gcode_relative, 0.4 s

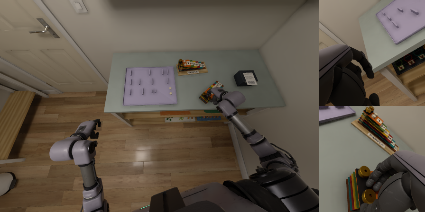R 427 -470 77, 0 0 -100, 99 -16 0, 31, tips 14 23 124, 22 69 125, 5 70 125, -11 41 60, -27 39 54. L 410 299 146, 0 0 -100, -99 15 0, 15, tips 15 -25 109, 23 -67 109, 5 -43 74, -11 -40 66, -27 -38 59. Base. Head -17 69. Camera 213 -16 784, 35 -11 -93, -29 -96 0

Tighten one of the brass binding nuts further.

T1 G91 G1 X0.4 Y0.9 Z5.2 A0.0 B0.0 C0.0 S31.4
T1 M100 (ring) 0.4 0.2 4.0
T1 M100 (little) 0.3 -1.1 4.1
T2 G91 G1 X0.0 Y0.0 Z0.0 A0.0 B0.0 C0.0 S15.2
